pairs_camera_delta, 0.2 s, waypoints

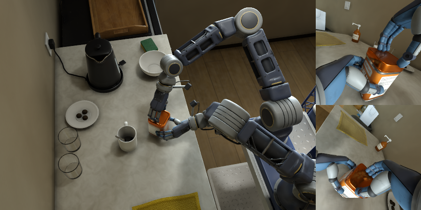R 10 37 1232, -1 56 83, -47 73 -50, 49, tips 13 7 105, 18 70 105, 4 69 105, -11 71 102. L 21 88 1287, -84 -17 52, 46 -74 49, 68, tips 13 0 104, 18 -81 105, 4 -81 105, -10 -80 102. Camera 1178, 1 -55 -84

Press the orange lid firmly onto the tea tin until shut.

R: position x=+2 y=+7 z=+14 rotation rx=+0.8 ry=+0.5 rz=-0.3 grip=+1 thumb thumb_x=+0 thumb_y=+0 thumb_z=+0 index index_x=+0 index_y=+1 index_z=+0 middle middle_x=+0 middle_y=+2 middle_z=+1 ring ring_x=+0 ring_y=+0 ring_z=+0 | L: rotation rx=+0.1 ry=+0.0 rz=-0.1 grip=-15 thumb thumb_x=+2 thumb_y=-22 thumb_z=-1 index index_x=-1 index_y=+12 index_z=+1 middle middle_x=+0 middle_y=+6 middle_z=+0 ring ring_x=+0 ring_y=+3 ring_z=+0
